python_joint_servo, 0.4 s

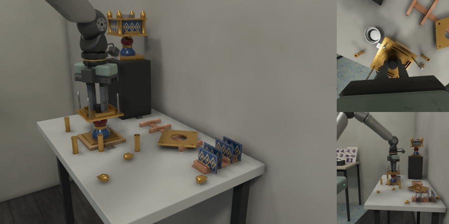R joints -21 27 -1 102 0 51 -14, 522 172 105, 1 0 -100, 56 -83 1, 25. Torso joints 499. Base. Camera 230 -583 357, 55 77 -32, 82 -57 1
arm.servo_j([-0.363, 0.466, -0.022, 1.774, 0.007, 0.896, -0.252])
arm.gripper.move(0.025)
torso.move(0.499)
base.move(0.000, 0.000, 0.000)

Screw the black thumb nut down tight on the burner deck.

arm.servo_j([-0.484, 0.472, -0.181, 1.774, 0.107, 0.900, 0.425])
arm.gripper.move(0.000)
